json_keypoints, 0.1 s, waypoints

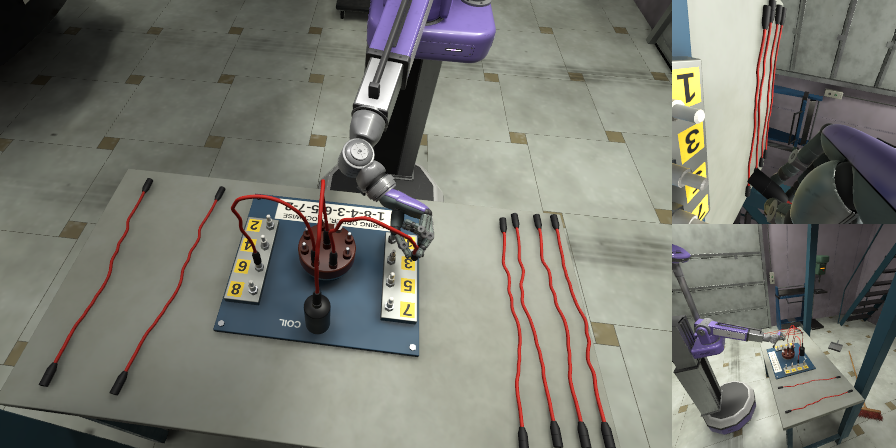R 740 30 121, 84 18 -51, -17 98 6, 7, tips 16 35 122, 23 61 123, 1 54 123, -8 29 64, -17 31 56. Base. Camera 1184 -96 823, -57 -5 -82, -12 99 2
{"arm": {"points": [639.2, 9.0, 182.4, 742.6, 16.7, 120.5, 738.1, 43.4, 122.2], "thumb": [16.3, 35.3, 121.7], "index": [23.0, 61.2, 122.6], "middle": [1.0, 53.6, 122.7], "ring": [-7.8, 28.9, 64.1], "little": [-16.7, 31.2, 56.3]}, "base": [0.0, 0.0, 0.000]}

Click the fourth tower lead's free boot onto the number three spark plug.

{"arm": {"points": [620.7, -24.4, 174.5, 726.4, 2.3, 123.5, 720.1, 21.3, 124.3], "thumb": [19.1, 63.2, 108.5], "index": [21.2, 47.2, 118.6], "middle": [4.6, 40.7, 116.1], "ring": [-8.1, 29.2, 62.4], "little": [-16.6, 31.2, 57.6]}, "base": [0.2, 0.2, 0.000]}
